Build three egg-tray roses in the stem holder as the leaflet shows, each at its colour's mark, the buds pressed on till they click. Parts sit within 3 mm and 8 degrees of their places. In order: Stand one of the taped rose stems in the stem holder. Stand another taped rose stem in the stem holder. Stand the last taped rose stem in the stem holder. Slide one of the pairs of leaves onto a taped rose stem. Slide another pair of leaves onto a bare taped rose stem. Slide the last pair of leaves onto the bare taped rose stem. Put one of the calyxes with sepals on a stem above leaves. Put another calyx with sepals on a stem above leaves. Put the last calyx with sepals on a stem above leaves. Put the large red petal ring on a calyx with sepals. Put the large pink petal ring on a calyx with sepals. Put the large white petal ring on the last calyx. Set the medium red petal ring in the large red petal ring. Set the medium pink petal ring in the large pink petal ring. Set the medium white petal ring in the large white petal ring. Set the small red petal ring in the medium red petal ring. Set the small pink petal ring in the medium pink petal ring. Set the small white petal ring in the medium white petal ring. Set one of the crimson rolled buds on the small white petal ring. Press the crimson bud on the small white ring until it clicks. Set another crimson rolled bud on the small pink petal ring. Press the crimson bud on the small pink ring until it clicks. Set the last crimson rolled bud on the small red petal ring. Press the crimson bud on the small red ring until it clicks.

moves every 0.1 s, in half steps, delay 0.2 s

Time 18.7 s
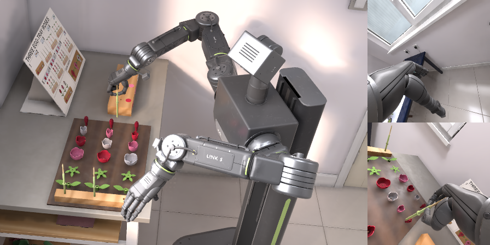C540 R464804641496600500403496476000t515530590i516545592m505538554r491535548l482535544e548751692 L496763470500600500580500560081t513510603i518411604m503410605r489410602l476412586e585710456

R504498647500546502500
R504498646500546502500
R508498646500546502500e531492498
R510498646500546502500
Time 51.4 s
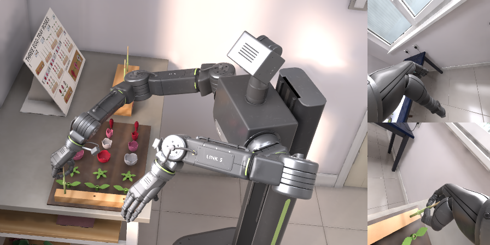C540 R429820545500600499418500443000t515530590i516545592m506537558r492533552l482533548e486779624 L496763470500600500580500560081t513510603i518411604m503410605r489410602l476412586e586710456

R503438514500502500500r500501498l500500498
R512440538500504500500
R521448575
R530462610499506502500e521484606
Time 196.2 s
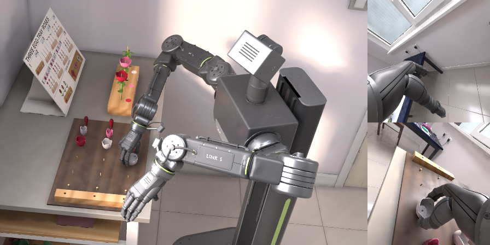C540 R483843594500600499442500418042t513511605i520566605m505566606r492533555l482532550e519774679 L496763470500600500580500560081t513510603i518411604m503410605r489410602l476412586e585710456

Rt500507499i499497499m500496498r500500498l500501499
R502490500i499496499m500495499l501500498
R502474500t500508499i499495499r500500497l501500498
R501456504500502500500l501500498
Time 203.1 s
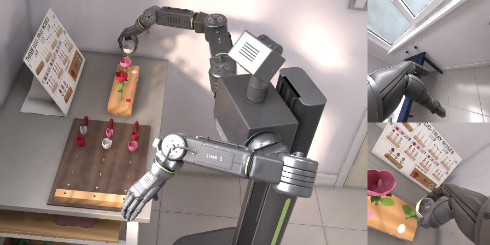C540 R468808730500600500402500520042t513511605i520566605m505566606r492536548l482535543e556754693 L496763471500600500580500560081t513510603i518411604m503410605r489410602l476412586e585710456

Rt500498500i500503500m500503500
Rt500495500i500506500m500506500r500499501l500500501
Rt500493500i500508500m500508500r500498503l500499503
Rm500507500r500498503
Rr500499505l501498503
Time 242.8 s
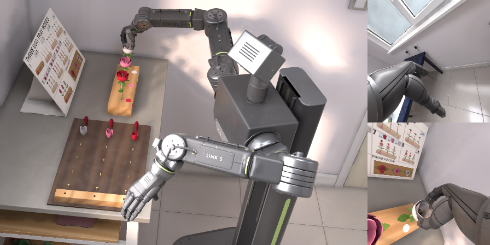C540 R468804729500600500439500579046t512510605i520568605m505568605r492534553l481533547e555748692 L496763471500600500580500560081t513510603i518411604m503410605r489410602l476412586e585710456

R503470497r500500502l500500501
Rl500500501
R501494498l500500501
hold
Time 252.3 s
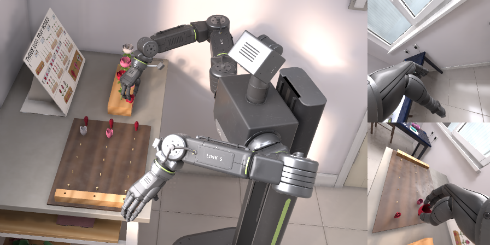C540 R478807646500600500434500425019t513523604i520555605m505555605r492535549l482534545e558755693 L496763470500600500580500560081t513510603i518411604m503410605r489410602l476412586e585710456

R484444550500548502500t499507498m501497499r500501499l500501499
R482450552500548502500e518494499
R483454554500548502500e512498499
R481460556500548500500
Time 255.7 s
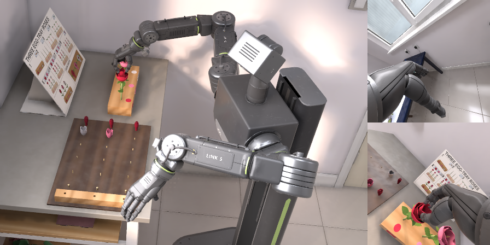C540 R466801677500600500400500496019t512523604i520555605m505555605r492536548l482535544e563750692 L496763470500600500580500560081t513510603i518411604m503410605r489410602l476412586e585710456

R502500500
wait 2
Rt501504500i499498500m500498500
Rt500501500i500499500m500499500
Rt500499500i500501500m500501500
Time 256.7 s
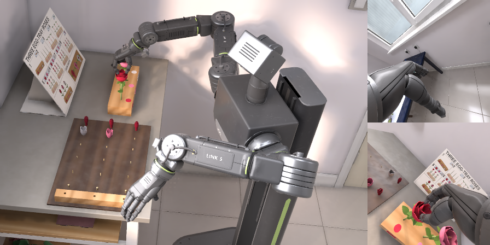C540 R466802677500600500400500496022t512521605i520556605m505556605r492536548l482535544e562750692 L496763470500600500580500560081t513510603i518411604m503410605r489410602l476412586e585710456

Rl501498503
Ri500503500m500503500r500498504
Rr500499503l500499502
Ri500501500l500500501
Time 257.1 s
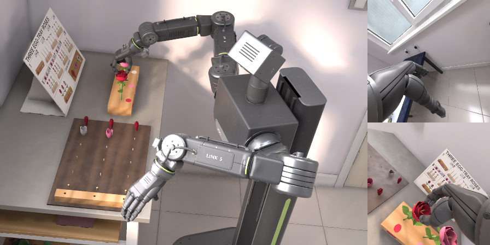C540 R466802677500600500400500496031t512517605i520561605m505561605r492536549l482535545e562750692 L496763470500600500580500560081t513510603i518411604m503410605r489410602l476412586e585710456

Rr500500502l500500501
R502490500l500500501
R502476500l500500501e504504501
R502470500r499500502l500500501e504506501
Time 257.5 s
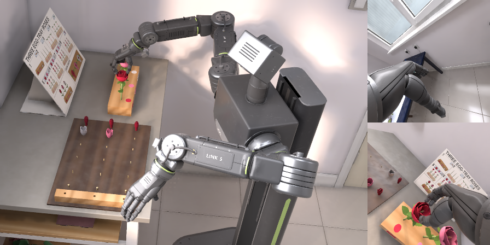C540 R466802677500600500400500496033t512517605i520562605m505562605r492535552l482533547e562750692 L496763470500600500580500560081t513510603i518411604m503410605r489410602l476412586e585710456

R504476499l500500501
Rl500500501
Rl500500501
Rr500499501
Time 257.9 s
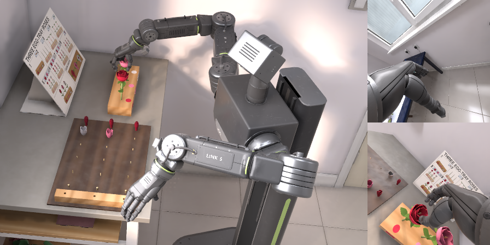C540 R466799677500600500400500497033t512517605i520562605m505562605r491534554l482533548e563751692 L496763470500600500580500560081t513510603i518411604m503410605r489410602l476412586e585710456

hold
R500498494500498500500l501500501
R497500470500494500500
R493504440500488500500
R489514408500482500500
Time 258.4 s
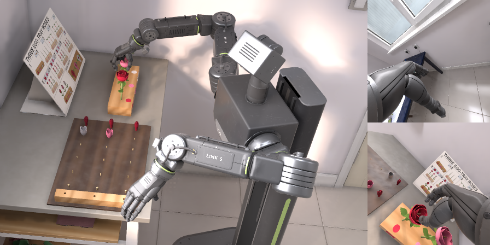C540 R466798677500600500400500496033t512517605i520562605m505562605r491533556l482533550e563751692 L496763470500600500580500560081t513510603i518411604m503410605r489410602l476412586e585710456

R488528386500476500500
R487546375498472500500
R488562377498470500500
R488578386498472500500
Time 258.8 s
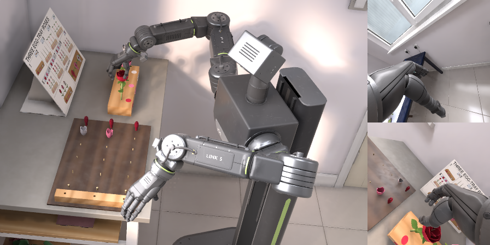C540 R463802662500600500401500486033t512517605i520562605m505562605r491533556l482533550e557752692 L496763470500600500580500560081t513510603i518411604m503410605r489410602l476412586e585710456

R490588393500472500500
R491594397500472500500
R492594401500472500500
R493582415498476500500
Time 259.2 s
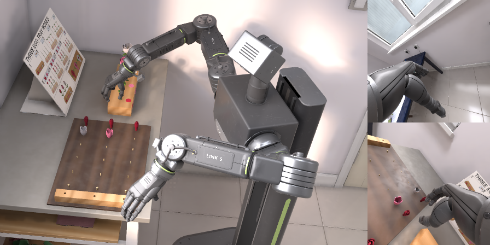C540 R461815643500600500405500470033t512517605i520562605m505562605r491533556l482533550e546755691 L496763470500600500580500560081t513510603i518411604m503410605r489410602l476412586e585710456

R495566431498482500500
R497540457
hold
R500504494500498502500
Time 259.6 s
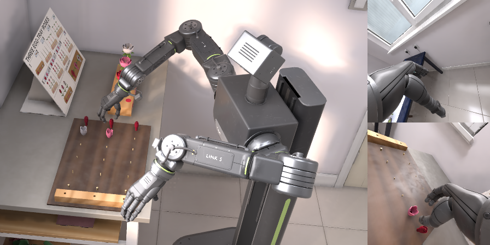C540 R459828630501600500409500458033t512517605i520562605m505562605r491533556l482533550e534760688 L496763470500600500580500560081t513510603i518411604m503410605r489410602l476412586e585710456

R502500500
hold
hold
R502516500500494500500
R502534500500488500500
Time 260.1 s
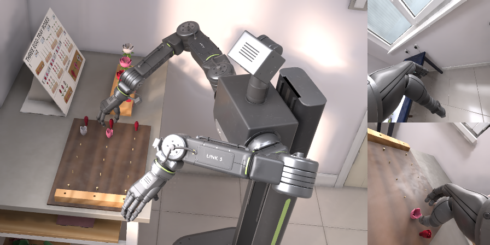C540 R459829628500600500410500456033t512517605i520562605m505562605r491533556l482533550e532762687 L496763470500600500580500560081t513510603i518411604m503410605r489410602l476412586e585710456

R502548500500486500500
R502550500500490500500
R502542500500494500500
R502534500
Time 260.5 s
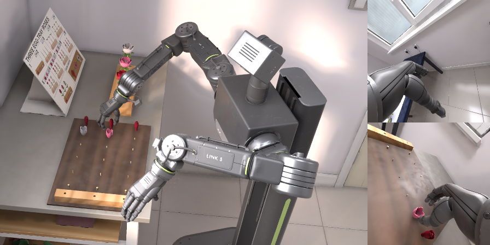C540 R459834628500600500412500452033t512517605i520562605m505562605r491533556l482533550e530763687 L496763470500600500580500560081t513510603i518411604m503410605r489410602l476412586e585710456

R502520500
hold
hold
hold
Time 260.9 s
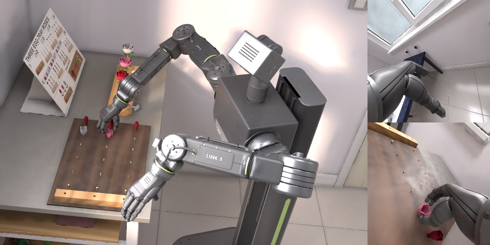C540 R459840628500600500414500449033t512517605i520562605m505562605r491533556l482533550e529765686 L496763470500600500580500560081t513510603i518411604m503410605r489410602l476412586e585710456

Rt501503500i500497500m500497500
Rt501506500i500495500m500495500
Ri500495500m500495500
Rt500505500i500495500m500494500
Rt500504500i500495500m500494500
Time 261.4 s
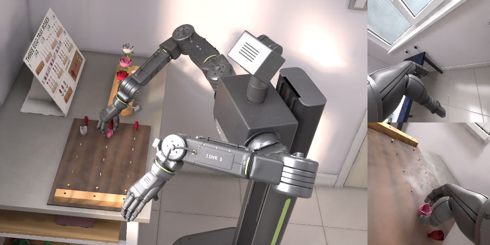C540 R459841628500600500414500450028t513519605i520560605m505560606r491533556l482533550e528765686 L496763470500600500580500560081t513510603i518411604m503410605r489410602l476412586e585710456

Rt500504500i500495500m500494500
Rt500501500i500498500m500499500
Rt500506498i499498499m500498498r500500499l500500499
R502496500t501509497i499497499m500497498r500500497l500500498
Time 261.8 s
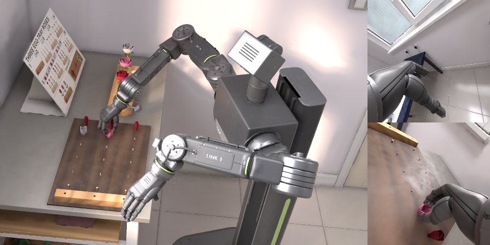C540 R459841628500600500414500450020t513522605i520555606m505554606r491533556l482533550e528765686 L496763470500600500580500560081t513510603i518411604m503410605r489410602l476412586e585710456

R502482500m500496498
R502464501t500509498i500496499m500495499l501500498
R504442507500504500500i500495499r500500498l501500498
R504426517500510500500r500500498
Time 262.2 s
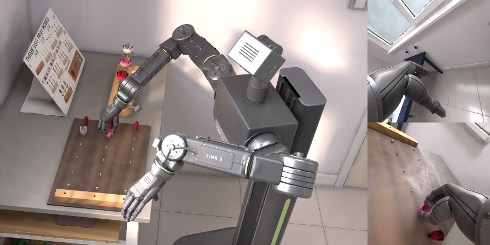C540 R459840628500600500414500450019t513524604i520555606m505554605r491533554l482533548e529765686 L496763470500600500580500560081t513510603i518411604m503410605r489410602l476412586e585710456

R505406538500516500500m500495498r500500498l500500498
R507392560500518500500
R509382576500520500500t501508498i499496499r500501498l500500498e570464524
R511378584500522500500e573474521
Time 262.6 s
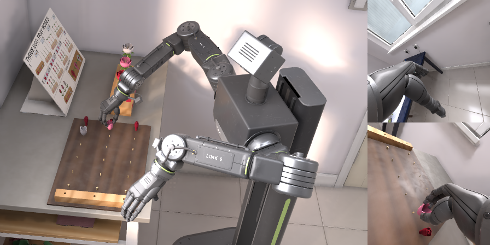C540 R459829630500600500411500453018t513523604i521554606m505554606r491533551l482533546e533761688 L496763470500600500580500560081t513510603i518411604m503410605r489410602l476412586e585710456

R511378586500524500500
R510380590500524500500
R512390596500524500500r500501499l500501499
R513400608500526500500
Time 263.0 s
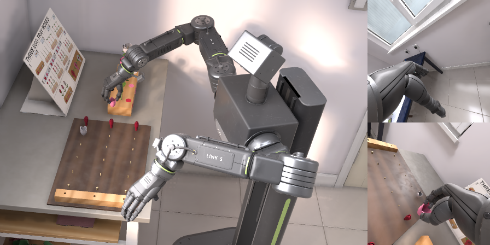C540 R460810643500600500406500465018t513523604i520554606m505554606r492534550l482533544e545755691 L496763470500600500580500560081t513510603i518411604m503410605r489410602l476412586e585710456

R514420620500526500500
R515440632500526500500
R515464641500526500500
R516482646502526500500
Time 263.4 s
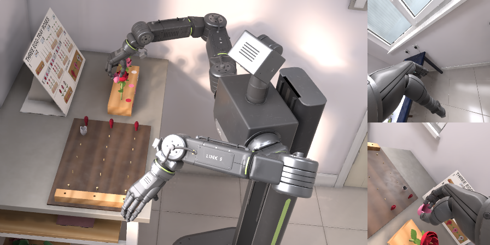C540 R462793661500600500402499479018t513523604i520554606m505554605r492535549l482534544e555753692 L496763470500600500580500560081t513510603i518411604m503410605r489410602l476412586e585710456

R517492648502526500500e531504500
R516496645502524500500
R515498626502520500500
R511500602502516500500
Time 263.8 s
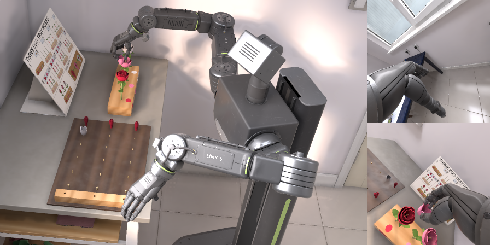C540 R465788684500600499400500493018t513523604i520554606m505554605r492535549l482534544e562752693 L496763470500600500580500560081t513510603i518411604m503410605r489410602l476412586e585710456

R508500564
R506500532502506501500
R504498509
hold
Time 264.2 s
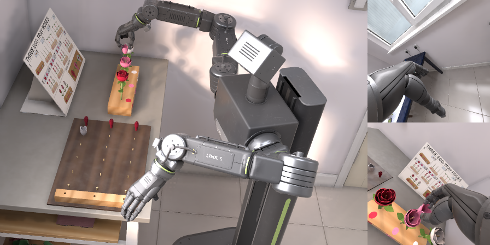C540 R467788702500600499400500503018t513523604i520554606m505554605r492535549l482534544e563753693 L496763471500600500580500560081t513510603i518411604m503410605r489410602l476412586e585710456

hold
hold
hold
R503510495500502500500
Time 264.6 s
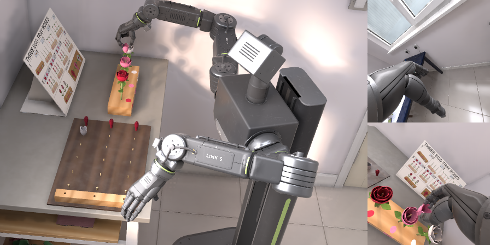C540 R467788704500600500400500504018t513523604i520554606m505554605r492535549l482534544e563753693 L496763470500600500580500560081t513510603i518411604m503410605r489410602l476412586e585710456

R504522493500504500500
R504532491500506500500
R504534493500506500500
R502530493
R503524497
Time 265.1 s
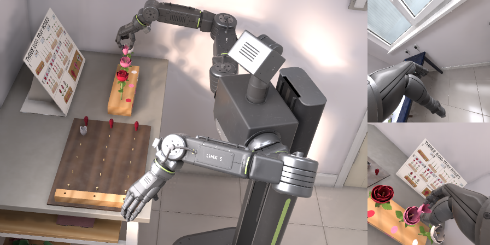C540 R467791703500600500400500506018t513523604i520554606m505554605r492535549l482534544e564752693 L496763471500600500580500560081t513510603i518411604m503410605r489410602l476412586e585710456

R503518497
R504516499
R504514499
R502514500
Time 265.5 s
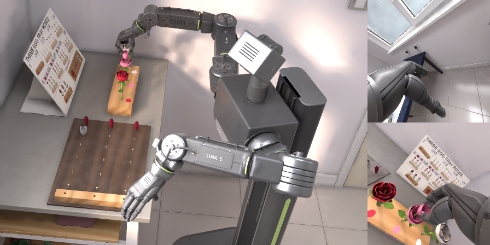C540 R467796702500600500400500507018t513523604i520554606m505554605r492535549l482534544e564752693 L496763470500600500580500560081t513510603i518411604m503410605r489410602l476412586e585710456

R500518502
R499522502
R499520504
R499514504
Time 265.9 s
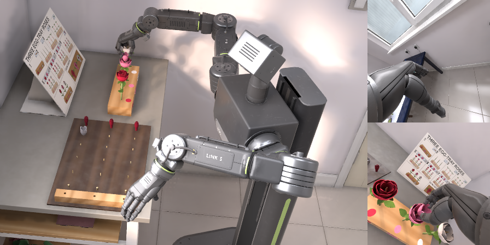C540 R467799703500600500400500507018t513523604i520554606m505554605r492535549l482534544e564753693 L496763470500600500580500560081t513510603i518411604m503410605r489410602l476412586e585710456

R500508502
hold
hold
hold
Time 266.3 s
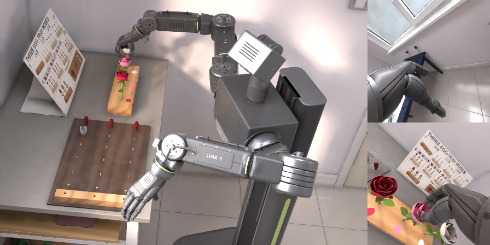C540 R467802703500600500400500507018t513523604i520554606m505554605r492535549l482534544e563753693 L496763471500600500580500560081t513510603i518411604m503410605r489410602l476412586e585710456

hold
hold
hold
R504496499
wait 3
Rt501506499m500497499
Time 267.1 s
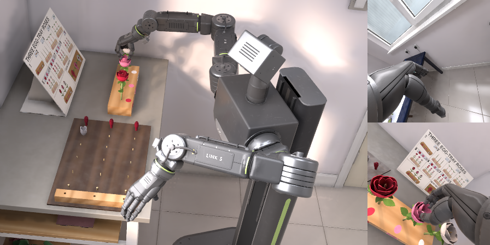C540 R467802703500600500400500507018t513523604i520554606m505554605r492535549l482534544e563753693 L496763471500600500580500560081t513510603i518411604m503410605r489410602l476412586e585710456

Rt500502500i500499500m500499500
Rt500499500i500501500m500501500
Rt500499500i500502500
Rt500498500i500502500m500502500
Rt500498500i500503500m500503500
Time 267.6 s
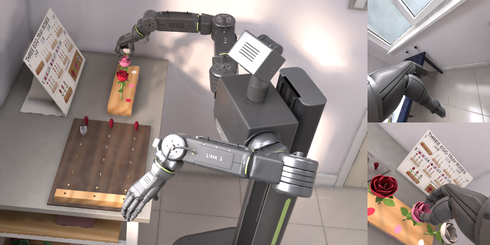C540 R467802703500600500400500507020t513522605i520555606m505554606r492535549l482534544e564753693 L496763471500600500580500560081t513510603i518411604m503410605r489410602l476412586e585710456

Rt500495500i500506500m500507500r500500501l500500501
Ri500506500r500500503l500500502
Rl500499502
Rr500500503l501498503
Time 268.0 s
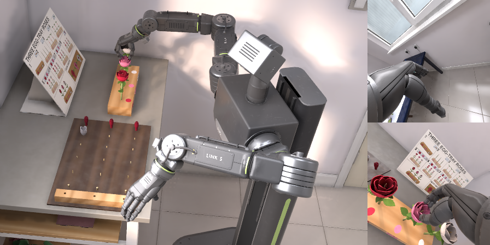C540 R467802703500600500400500507027t513519605i520559606m505558606r492535549l482534544e564753693 L496763471500600500580500560081t513510603i518411604m503410605r489410602l476412586e585710456

Rr500500503l501498503
Rr500500502
R503496497r500500502
R503484497l500500501
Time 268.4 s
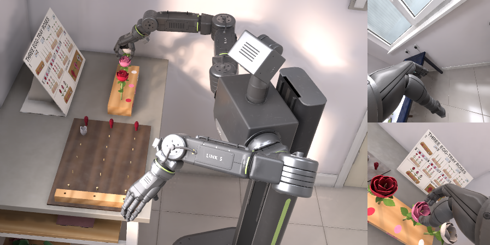C540 R467802703500600500400500507034t513516605i520563606m505562606r492535553l482532547e564753693 L496763471500600500580500560081t513510603i518411604m503410605r489410602l476412586e585710456

R504472499
R502472500r500499501
Rl500501501
hold
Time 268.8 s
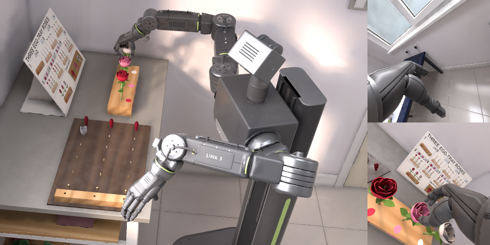C540 R467800703500600500400500507034t513516605i520563606m505562606r492535555l482532549e564753693 L496763471500600500580500560081t513510603i518411604m503410605r489410602l476412586e585710456

hold
hold
R492498475500504500500
R480498447500508500500
R466498414500512500500
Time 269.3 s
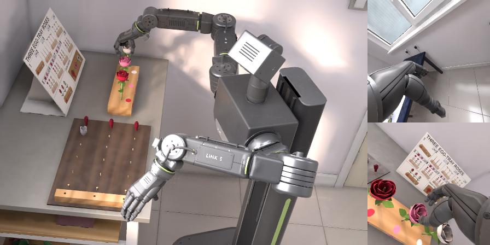C540 R467798703500600500400500507034t513516605i520563606m505562606r492534555l482533550e564752693 L496763471500600500580500560081t513510603i518411604m503410605r489410602l476412586e585710456

R456498391500516500500e459504500
R451498380500518500500
R450500376500518500500
R450506376500520502500
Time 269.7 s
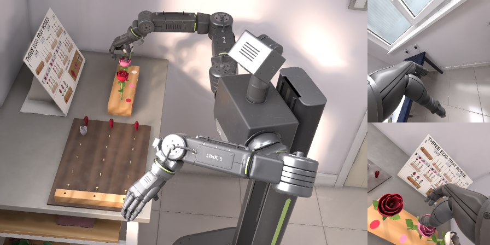C540 R462798692500600500401500513034t513516605i520563606m505562606r492534555l482533550e559752693 L496763471500600500580500560081t513510603i518411604m503410605r489410602l476412586e585710456

R450516376499520502500
R451530378499520502500
R452544382498520500500
R455558388500520500500
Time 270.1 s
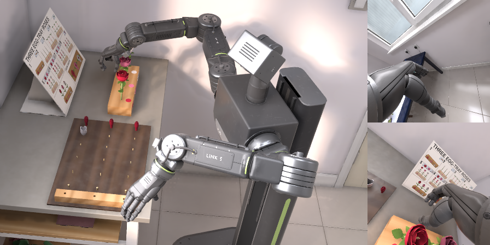C540 R453800672500600500403500524034t513516605i520563606m505562606r492534555l482533550e547754692 L496763470500600500580500560081t513510603i518411604m503410605r489410602l476412586e585710456

R457568393500520500500
R459576397500518502500
R460580401500518502500
R461582403500518502500
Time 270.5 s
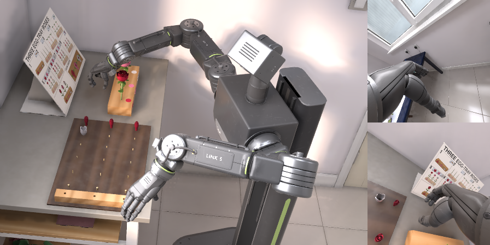C540 R444808654500600500406500535034t513516605i520563606m505562606r492534555l482533550e530760687 L496763470500600500580500560081t513510603i518411604m503410605r489410602l476412586e585710456

R462580406500518500500
R467570418500516502500
R475554434500512502500e440532443
R485534458
